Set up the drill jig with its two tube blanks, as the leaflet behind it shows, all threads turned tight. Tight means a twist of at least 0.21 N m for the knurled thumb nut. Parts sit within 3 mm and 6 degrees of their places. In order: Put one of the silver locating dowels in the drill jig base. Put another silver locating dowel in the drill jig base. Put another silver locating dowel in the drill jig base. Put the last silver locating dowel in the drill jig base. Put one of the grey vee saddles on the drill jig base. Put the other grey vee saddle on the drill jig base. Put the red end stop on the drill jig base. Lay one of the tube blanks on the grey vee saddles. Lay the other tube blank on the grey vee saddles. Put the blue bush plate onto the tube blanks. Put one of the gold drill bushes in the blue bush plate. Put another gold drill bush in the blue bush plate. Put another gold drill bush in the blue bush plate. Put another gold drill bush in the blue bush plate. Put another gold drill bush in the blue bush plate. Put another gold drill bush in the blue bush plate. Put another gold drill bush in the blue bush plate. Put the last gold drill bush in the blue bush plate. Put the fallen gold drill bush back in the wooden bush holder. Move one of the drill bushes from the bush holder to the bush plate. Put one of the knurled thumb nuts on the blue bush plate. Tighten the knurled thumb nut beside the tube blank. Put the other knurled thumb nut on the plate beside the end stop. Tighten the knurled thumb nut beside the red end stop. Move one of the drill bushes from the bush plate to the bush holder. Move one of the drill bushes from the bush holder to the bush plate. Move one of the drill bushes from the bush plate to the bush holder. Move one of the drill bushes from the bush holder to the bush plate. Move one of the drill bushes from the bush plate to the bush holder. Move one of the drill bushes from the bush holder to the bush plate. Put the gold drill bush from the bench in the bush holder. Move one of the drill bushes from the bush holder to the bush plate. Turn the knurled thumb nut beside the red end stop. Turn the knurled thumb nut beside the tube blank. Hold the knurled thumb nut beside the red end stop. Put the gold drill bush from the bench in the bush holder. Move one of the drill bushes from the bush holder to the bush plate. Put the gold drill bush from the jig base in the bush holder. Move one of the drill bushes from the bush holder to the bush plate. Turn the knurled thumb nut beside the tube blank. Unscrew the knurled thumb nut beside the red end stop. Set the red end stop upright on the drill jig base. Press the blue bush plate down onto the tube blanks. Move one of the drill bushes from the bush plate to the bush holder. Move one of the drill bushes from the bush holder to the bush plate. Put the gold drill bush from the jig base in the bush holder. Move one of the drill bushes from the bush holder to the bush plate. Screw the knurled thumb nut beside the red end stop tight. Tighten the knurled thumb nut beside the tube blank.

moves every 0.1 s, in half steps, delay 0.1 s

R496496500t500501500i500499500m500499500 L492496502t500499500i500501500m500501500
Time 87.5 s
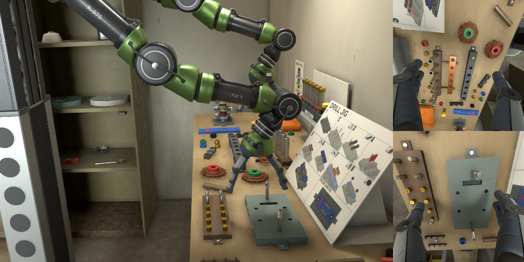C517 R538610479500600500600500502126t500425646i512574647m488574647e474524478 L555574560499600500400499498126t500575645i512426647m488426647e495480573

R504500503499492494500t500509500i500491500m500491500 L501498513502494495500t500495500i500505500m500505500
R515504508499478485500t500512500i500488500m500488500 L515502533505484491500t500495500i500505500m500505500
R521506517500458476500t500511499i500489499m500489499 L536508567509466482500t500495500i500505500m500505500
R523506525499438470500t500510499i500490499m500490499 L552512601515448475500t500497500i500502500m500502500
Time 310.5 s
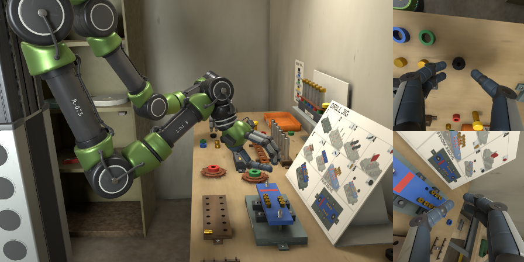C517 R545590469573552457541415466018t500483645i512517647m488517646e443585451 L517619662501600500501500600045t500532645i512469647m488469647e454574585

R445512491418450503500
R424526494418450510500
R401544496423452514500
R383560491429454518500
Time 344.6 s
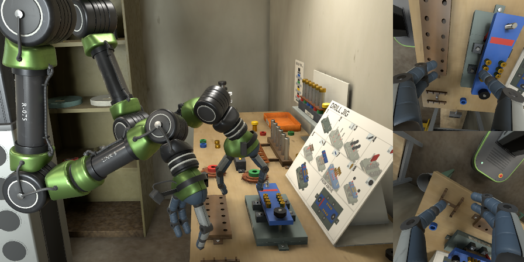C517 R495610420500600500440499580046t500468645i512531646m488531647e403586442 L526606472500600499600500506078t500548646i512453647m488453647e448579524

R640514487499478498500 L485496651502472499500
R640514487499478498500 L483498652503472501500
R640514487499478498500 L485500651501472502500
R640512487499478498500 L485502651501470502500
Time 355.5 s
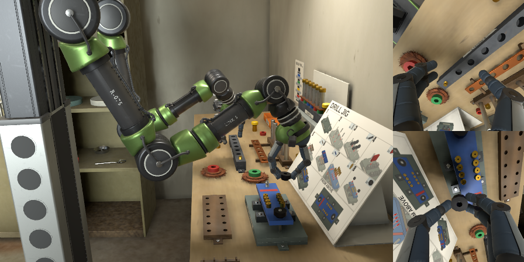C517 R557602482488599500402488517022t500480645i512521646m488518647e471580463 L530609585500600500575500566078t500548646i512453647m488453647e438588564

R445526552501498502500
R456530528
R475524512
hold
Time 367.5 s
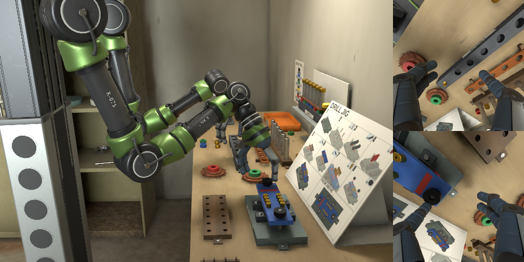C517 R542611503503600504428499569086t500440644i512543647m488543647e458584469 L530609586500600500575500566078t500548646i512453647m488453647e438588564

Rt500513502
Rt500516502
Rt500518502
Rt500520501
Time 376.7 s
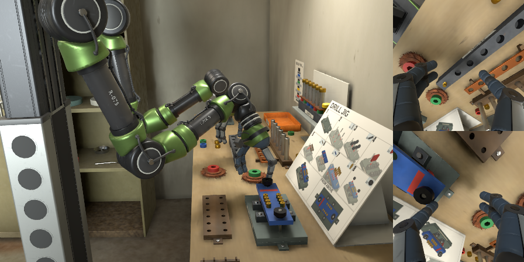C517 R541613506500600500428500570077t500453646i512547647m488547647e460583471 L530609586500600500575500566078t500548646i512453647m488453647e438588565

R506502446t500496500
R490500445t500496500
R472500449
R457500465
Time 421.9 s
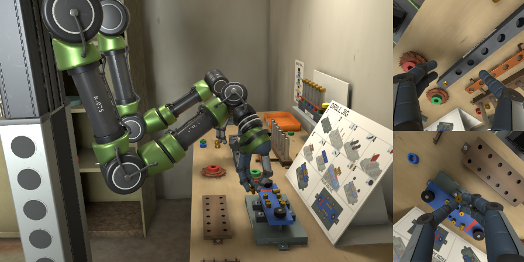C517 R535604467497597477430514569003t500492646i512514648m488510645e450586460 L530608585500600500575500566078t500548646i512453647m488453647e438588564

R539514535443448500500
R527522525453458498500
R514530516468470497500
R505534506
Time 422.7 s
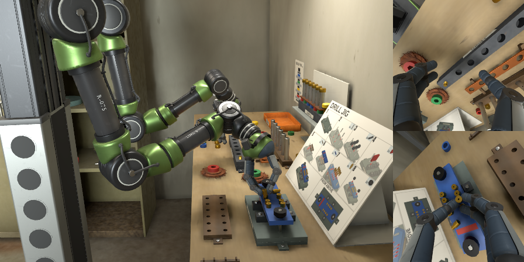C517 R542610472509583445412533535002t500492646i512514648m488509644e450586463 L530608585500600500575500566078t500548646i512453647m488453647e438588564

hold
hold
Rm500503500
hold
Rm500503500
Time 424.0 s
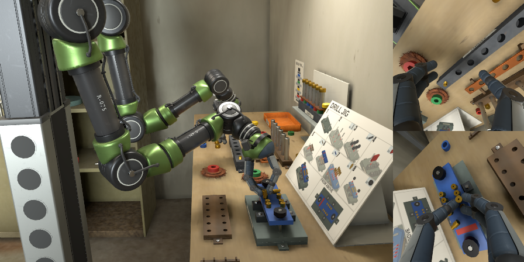C517 R542610472509583446412533535003t500492646i512514648m488510641e450586463 L530608585500600500575500566078t500548646i512453647m488453647e438588564

hold
hold
hold
hold
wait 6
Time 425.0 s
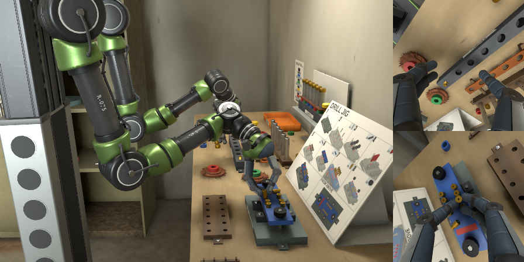C517 R542610472509583446412533535003t500492646i512514648m488511641e450586463 L530608585500600500575500566078t500548646i512453647m488453647e438588564

hold
hold
hold
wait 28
R504506498499500503500
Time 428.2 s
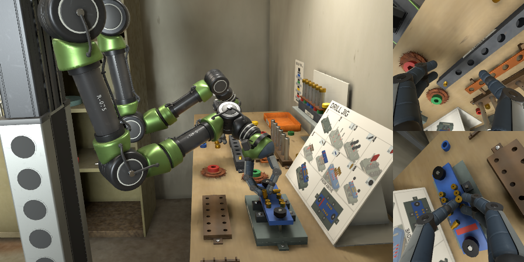C517 R542610472509583446412533535003t500492646i512514648m488511641e450586463 L530608585500600500575500566078t500548646i512453647m488453647e438588564

R508512498499500507500
R508516498
R504518498501500506500m500506502
R499516498m500506502
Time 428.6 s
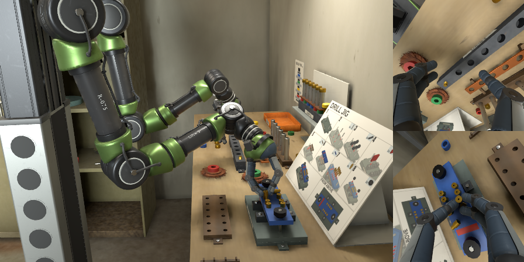C517 R543611472507583445412531535002t500492646i512514648m488508639e451586464 L530608585500600500575500566078t500548646i512453647m488453647e438588564

R498514496m500505503
R499512494503500507500m500505503
R501510493505500515500m500505503
R502510490507500519500m500505503
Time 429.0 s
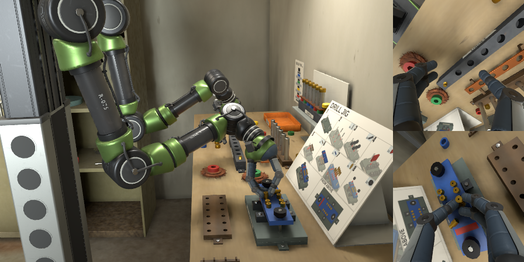C517 R543612473505584446411528535001t500492646i512514648m488506637e452586464 L530609585500600500575500566078t500548646i512453647m488453647e438588564

R502512490507500519500
R502512490505500515500
hold
hold
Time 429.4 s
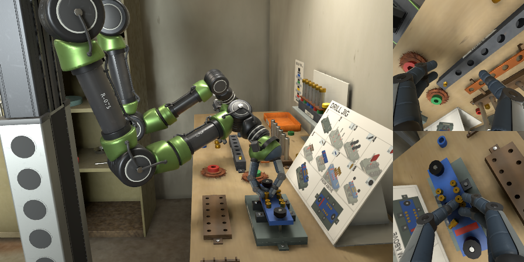C517 R544613473498586449409519536001t500492646i512514648m488506636e455585465 L530609585500600500575500566078t500548646i512453647m488453647e438588564

R497510493
R497510493500500500500
hold
hold
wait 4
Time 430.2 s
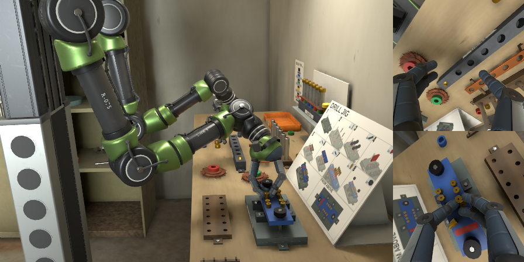C517 R544613473497586450408518536001t500492646i512514648m488506636e456585465 L530609585500600500575500566078t500548646i512453647m488453647e438588564

hold
hold
hold
R495504494497500495500
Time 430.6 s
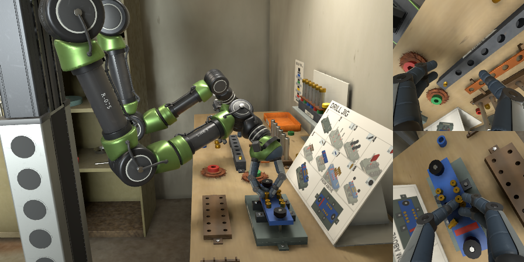C517 R544613473497586450408518536001t500492646i512514648m488506636e456585465 L530609585500600500575500566078t500548646i512453647m488453647e438588564

R493498494494500487500
R493492494491500482500
R491490495491500482500
R491490495493500486500
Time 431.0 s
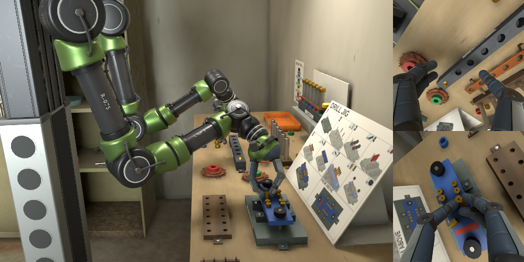C517 R544612472502585448410524535001t500492646i512514648m488507638e454585465 L530609585500600500575500566078t500548646i512453647m488453647e438588564

Rm500505503
Rm500505503
Rm500505502
Rm500506502
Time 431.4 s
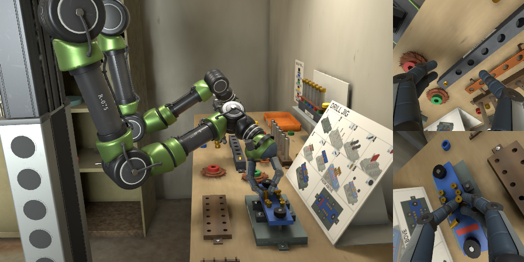C517 R543611472506584446411529535003t500492646i512514648m488510640e452586464 L530608585500600500575500566078t500548646i512453647m488453647e438588564

hold
hold
hold
hold
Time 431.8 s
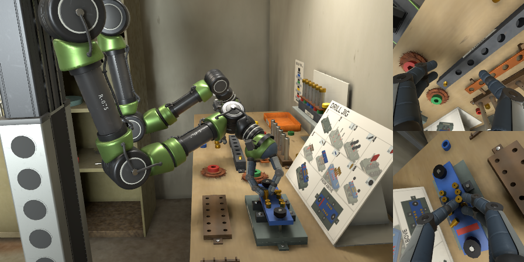C517 R543611472506584446411529535004t500492646i512514648m488512640e452586464 L530608585500600500575500566078t500548646i512453647m488453647e438588564

hold
hold
hold
hold
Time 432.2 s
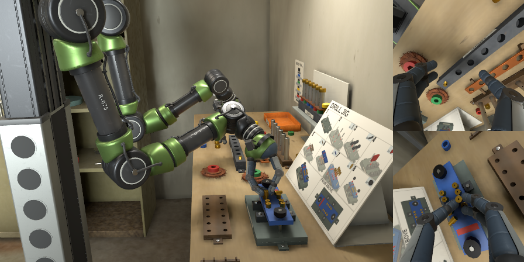C517 R543611472506584446411529535004t500492646i512514648m488512640e452586464 L530608585500600500575500566078t500548646i512453647m488453647e438588564

hold
hold
hold
hold
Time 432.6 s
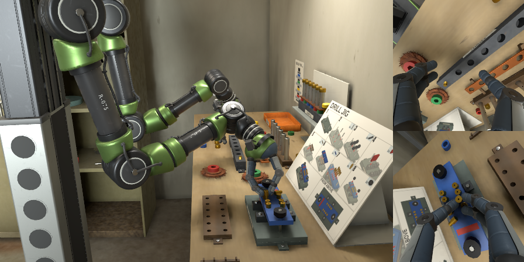C517 R543611472506584446411529535004t500492646i512514648m488512640e452586464 L530608585500600500575500566078t500548646i512453647m488453647e438588564

hold
hold
hold
hold
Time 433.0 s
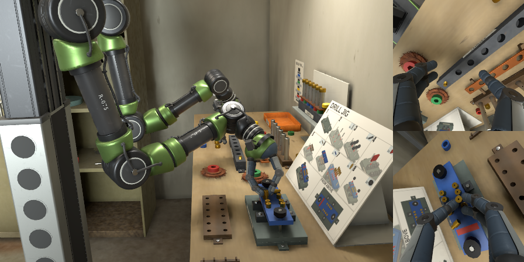C517 R543611472506584446411529535004t500492646i512514648m488512640e452586464 L530608585500600500575500566078t500548646i512453647m488453647e438588564

hold
hold
hold
hold
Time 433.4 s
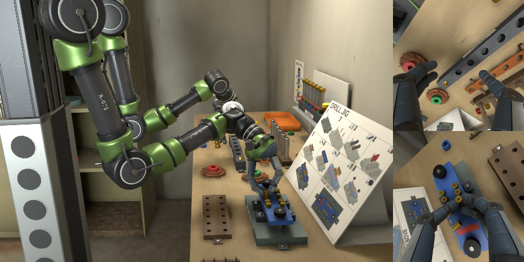C517 R543611472506584446411529535004t500492646i512514648m488512640e452586464 L530608585500600500575500566078t500548646i512453647m488453647e438588564

hold
R496510497498500496500
R496518497497500495500
R496520497m500506502
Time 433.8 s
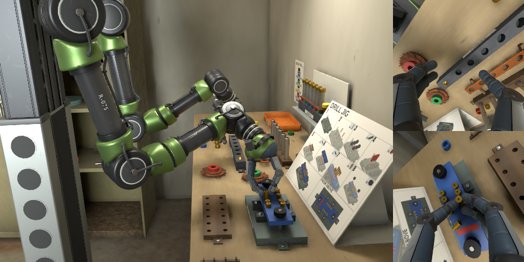C517 R543611472507583445411530535003t500492646i512514648m488511639e452586464 L530608585500600500575500566078t500548646i512453647m488453647e438588564

R496518497m500505502
R499514494501500506500
R501512493505500515500m500505503
R503512492507500519500m500505503
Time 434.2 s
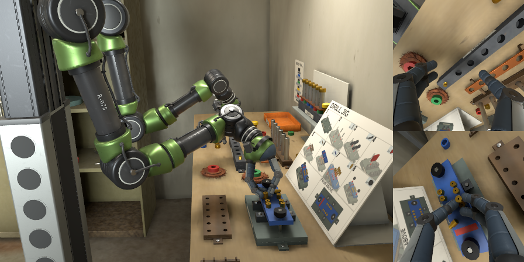C517 R543612473507583445411531534002t500492646i512514648m488508636e451586464 L530609585500600500575500566078t500548646i512453647m488453647e438588564

R503512492507500519500m500505503
R501510493504500514500
hold
R498510492
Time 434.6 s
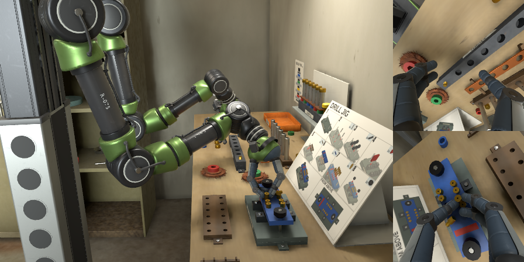C517 R544613473500585448409522535001t500492646i512513648m488508635e454585465 L530609585500600500575500566078t500548646i512453647m488453647e438588564

R498510492501500502500
hold
hold
hold
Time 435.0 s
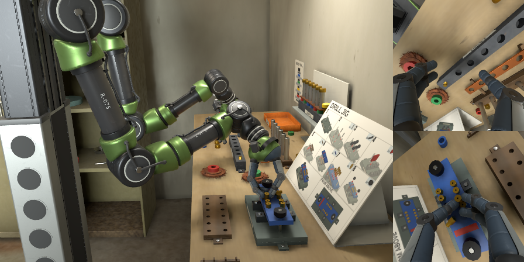C517 R544613472499586448409521535001t500492646i512513648m488508635e455585465 L530609585500600500575500566078t500548646i512453647m488453647e438588564

hold
hold
hold
hold
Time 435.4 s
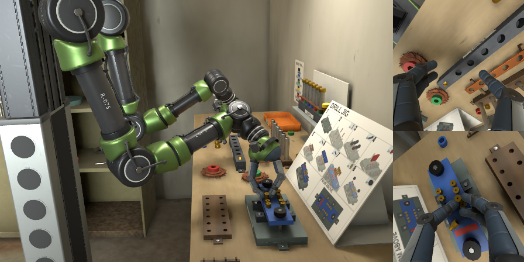C517 R544613472499586448409520536001t500492646i512513648m488508635e455585465 L530609585500600500575500566078t500548646i512453647m488453647e438588564

hold
hold
hold
hold
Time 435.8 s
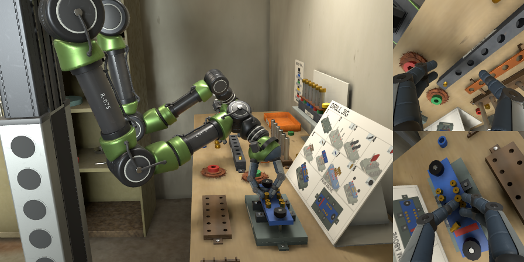C517 R544613472499586448409520536001t500492646i512513648m488508635e455585465 L530609585500600500575500566078t500548646i512453647m488453647e438588564

hold
R495504494497500495500
R495498494495500489500
R493492494491500482500
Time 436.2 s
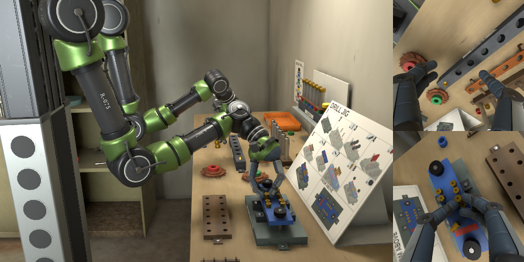C517 R544613472500586448409521535001t500492646i512513648m488508635e455585465 L530609585500600500575500566078t500548646i512453647m488453647e438588564

R493488494491500480500
hold
Rm500505502
Rm500505502
